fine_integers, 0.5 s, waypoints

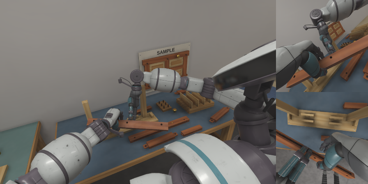R 650 183 1014, -76 44 -48, 46 -16 -87, 48, tips 22 24 153, 34 91 155, 9 92 154. L 644 264 1011, 43 -24 -87, -76 43 -49, 39, tips 22 -27 153, 33 -86 154, 9 -87 154. Base. Camera -65 369 1610, 82 -28 -50, -37 -93 -9
65004,18327,101379,-17891,-11424,5801,4777,2168,2353,15332,3370,9140,15474,879,9200,15440,64373,26379,101120,-14162,24308,-6312,3880,2207,-2734,15314,3322,-8648,15445,908,-8660,15392,0,0,0

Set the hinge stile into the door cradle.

63125,19409,100132,-17887,-11415,5784,3067,2181,3096,15336,3370,7999,15477,876,8206,15440,64322,26412,101236,-14138,24380,-6288,2495,2609,-5835,14409,3159,-7171,15091,796,-7243,14904,6,22,1
